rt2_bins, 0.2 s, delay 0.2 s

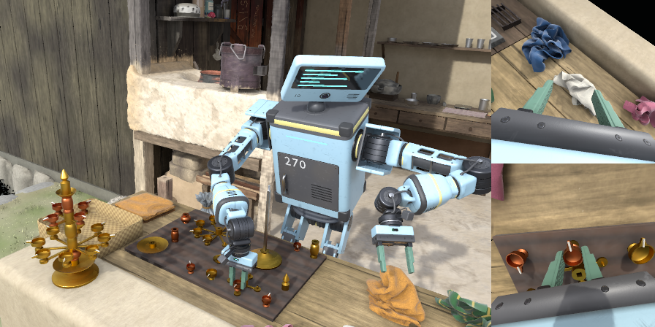R 555 -18 60, 0 0 -100, 13 -99 0, 30. L 441 444 243, 62 39 -68, 53 -85 0, 68. Base. Camera 1514 575 900, -80 -49 -34, -53 84 5

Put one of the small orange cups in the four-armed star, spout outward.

0 129 128 124 128 128 128 253 128 128 128 128 128 128 97 128 128 128
